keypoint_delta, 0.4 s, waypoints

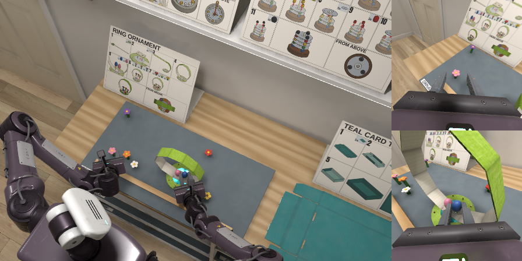R -56 1549 651, -20 47 86, 97 -1 24, 23. L -341 1459 702, -17 57 80, 98 0 21, 50. Base. Camera 2398, -1 87 48, 100 1 0

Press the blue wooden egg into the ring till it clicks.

R499509500523500505478501494 L500500499 B500500500
